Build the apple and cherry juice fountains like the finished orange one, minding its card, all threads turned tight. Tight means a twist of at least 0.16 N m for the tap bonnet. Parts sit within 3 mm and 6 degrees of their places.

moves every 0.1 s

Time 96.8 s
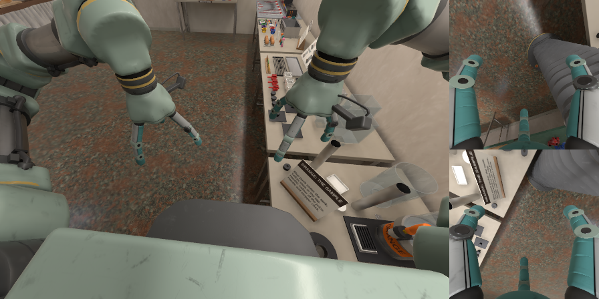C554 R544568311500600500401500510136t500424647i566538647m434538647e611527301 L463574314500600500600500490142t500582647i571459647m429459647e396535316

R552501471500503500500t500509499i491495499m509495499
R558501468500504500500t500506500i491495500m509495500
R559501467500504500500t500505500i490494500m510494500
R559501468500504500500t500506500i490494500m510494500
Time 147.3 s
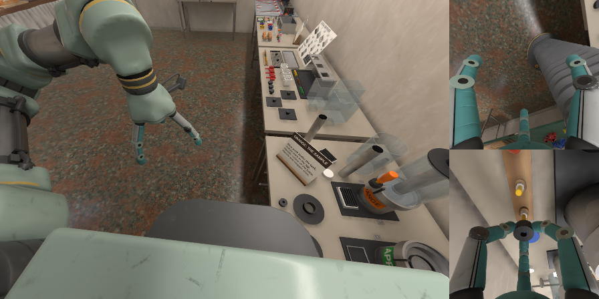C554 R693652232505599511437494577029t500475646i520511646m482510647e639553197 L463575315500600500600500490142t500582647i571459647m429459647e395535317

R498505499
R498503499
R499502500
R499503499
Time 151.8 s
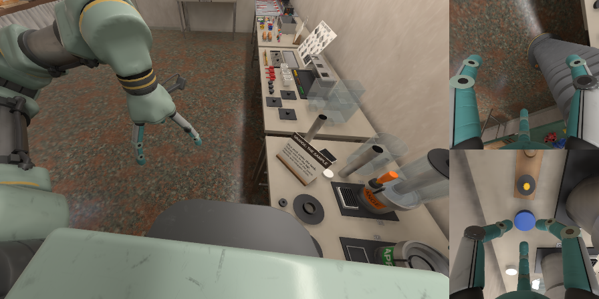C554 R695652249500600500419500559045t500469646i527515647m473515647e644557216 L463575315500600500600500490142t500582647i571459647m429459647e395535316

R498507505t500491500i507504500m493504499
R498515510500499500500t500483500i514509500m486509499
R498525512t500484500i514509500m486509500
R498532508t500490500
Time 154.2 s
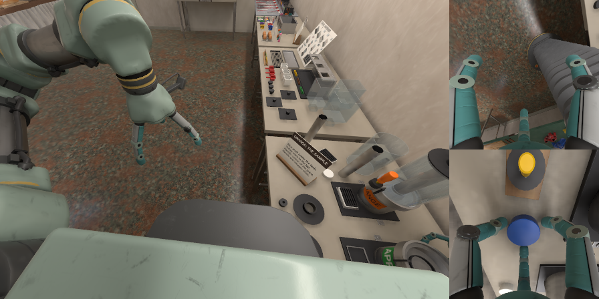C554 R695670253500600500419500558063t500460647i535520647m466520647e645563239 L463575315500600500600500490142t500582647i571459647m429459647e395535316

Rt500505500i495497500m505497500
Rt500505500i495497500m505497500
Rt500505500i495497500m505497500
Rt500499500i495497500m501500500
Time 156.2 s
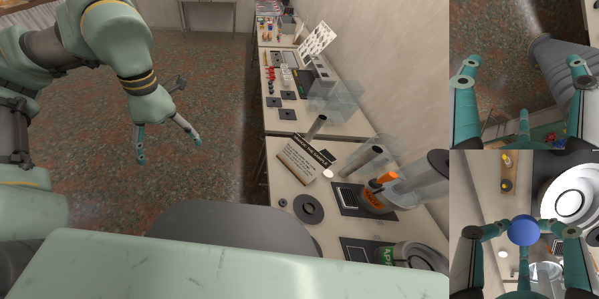C554 R681629250501600500419501558050t500466646i528517646m471516646e640542199 L463575315500600500600500490142t500582647i571459647m429459647e395535316

R435496486e484490466
R437498487
R446499489
R458499491
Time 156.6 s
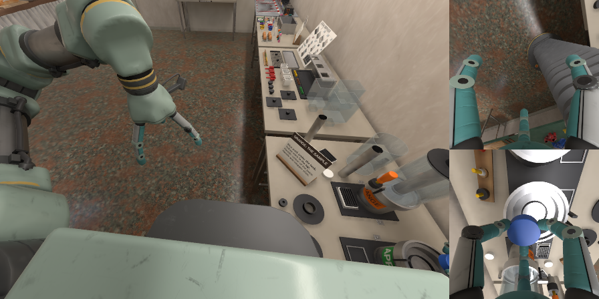C554 R659628246501600500419501558050t500466646i528517646m471516646e635538188 L463575315500600500600500490142t500582647i571459647m429459647e395535317

R474499494
hold
R496498499
hold
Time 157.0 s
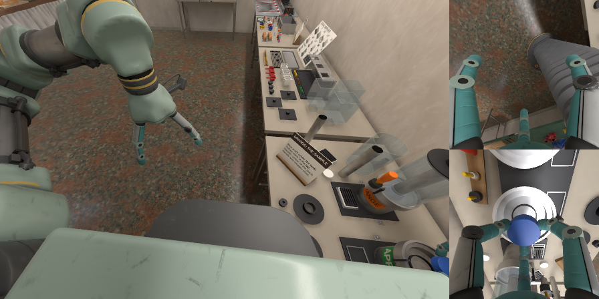C554 R654628245500600500419500558050t500466646i528517646m471516646e633537186 L463575315500600500600500490142t500582647i571459647m429459647e395535317

hold
hold
hold
R498513500
R498526500
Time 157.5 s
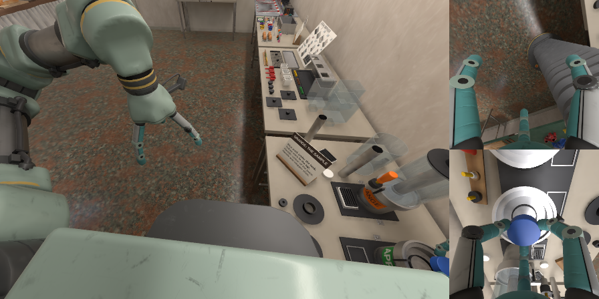C554 R654630245500600500419500558050t500466646i528517646m471516646e633537186 L463575315500600500600500490142t500582647i571459647m429459647e395535317

R498534500
R498530500e507515510
R498520499
R498509499
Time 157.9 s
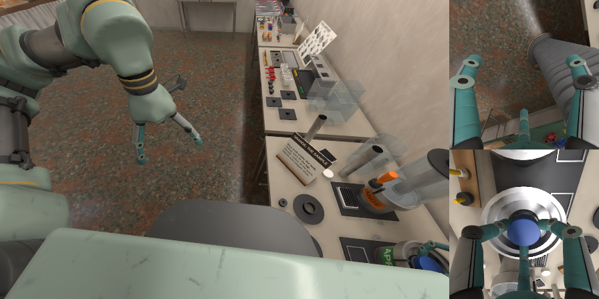C554 R653640245500600500419500558050t500466646i528517646m471516646e635542189 L463575315500600500600500490142t500582647i571459647m429459647e395535316

hold
hold
hold
hold
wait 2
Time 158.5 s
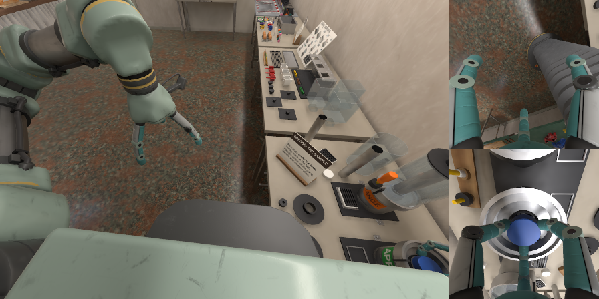C554 R654640245500600500419500558050t500466646i528517646m471516646e636542189 L463575315500600500600500490142t500582647i571459647m429459647e395535316

R500499499500500499500
R500500499m516489494
R499504499
R499507499
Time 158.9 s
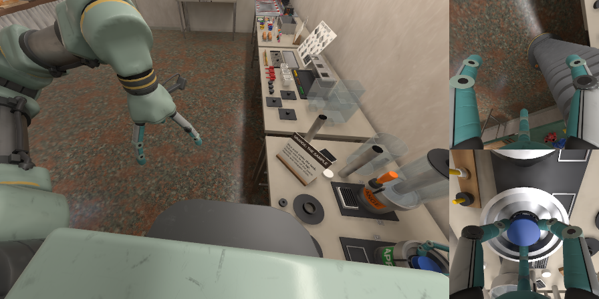C554 R654641245501600500419501558050t500466646i528517646m471516646e636542190 L463575315500600500600500490142t500582647i571459647m429459647e395535317

R499506499
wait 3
Rt500507498i492495497m509495497
R499498499t500499500i500500501m501500500
Rt500498500i501501500m499501500
R499496499t500498500i502501500m498501500
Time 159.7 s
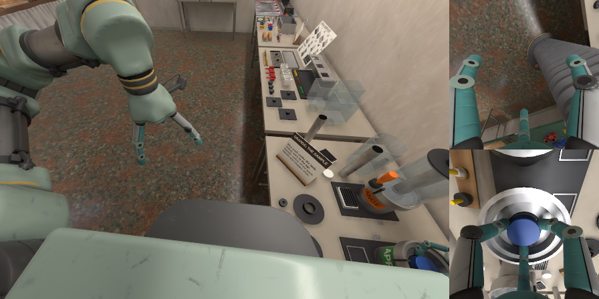C554 R654643245501600500419501558054t500464647i529517647m470517647e636543190 L463575315500600500600500490142t500582647i571459647m429459647e395535317

R499489499t500497500i503502500m497502500
R499478500t500494500i506503500m494503500
R497464501t500495500m495503500
R494454506
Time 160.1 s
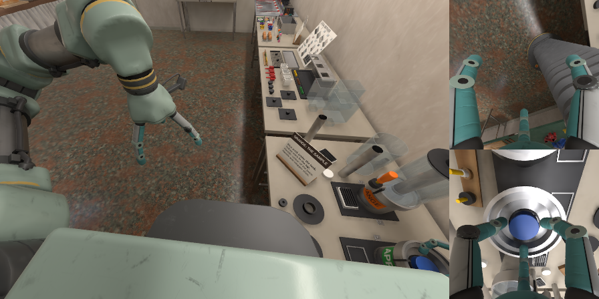C554 R654637245501600500419501558064t500459647i534520647m465520647e635541188 L463575315500600500600500490142t500582647i571459647m429459647e395535316

R485456521
R475467538e509499518
R468485552e518510534
R465500558e522518545
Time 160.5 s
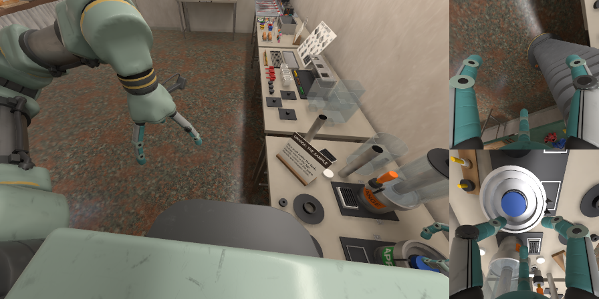C554 R648625256501600500419501558067t500458647i536521647m464520647e637538193 L463575315500600500600500490142t500582647i571459647m429459647e396535317

R464510558
R463515557
R459517553
R455518550
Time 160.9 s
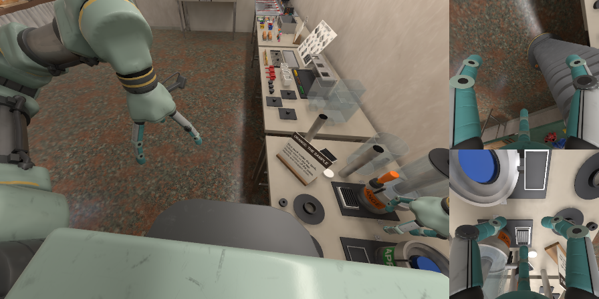C554 R637628273501600499419501558067t500458647i536521647m464520647e644545211 L463574315500600500600500490142t500582647i571459647m429459647e395535316

R450520544
R446520539
R442521533
R439520527e497523561
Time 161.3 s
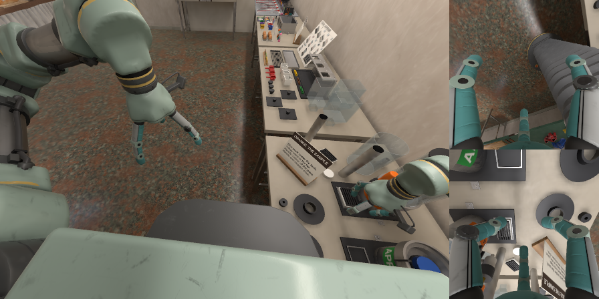C554 R618636290501600499419501558067t500458647i536521647m464520647e646553231 L463574315500600500600500490142t500582647i571459647m429459647e395535316

R436520519e494521559
R434519513e490523558
R433519507
R432519504
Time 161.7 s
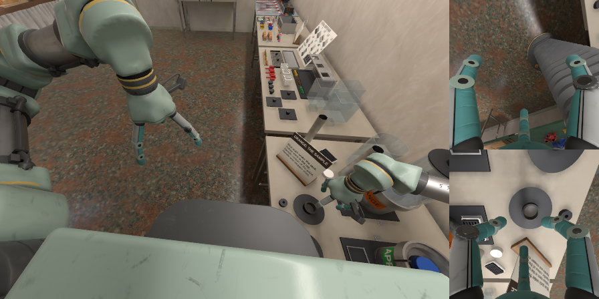C554 R596644296501600500419501558067t500458647i536521647m464520647e643561251 L463575315500600500600500490142t500582647i571459647m429459647e396535316

R433518502
R435517502
R443515501
R453512501
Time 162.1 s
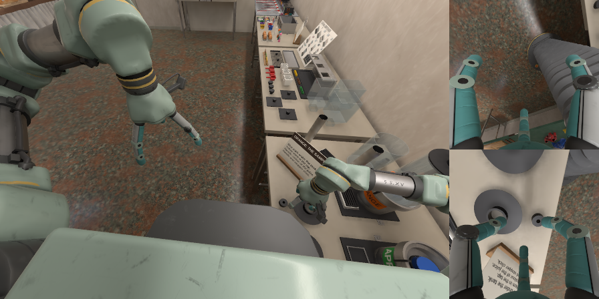C554 R577650297501600500419501558067t500458647i536521647m464520647e635573269 L463575315500600500600500490142t500582647i571459647m429459647e396535316

R471507500
R486503499
R496500499
hold
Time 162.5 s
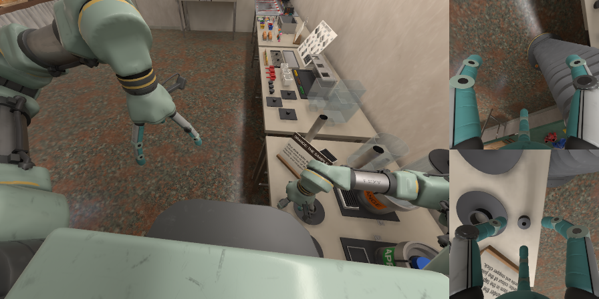C554 R567653297501600500419501558067t500458647i536521647m464520647e631577274 L463575315500600500600500490142t500582647i571459647m429459647e396535316

hold
hold
hold
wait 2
R501499499
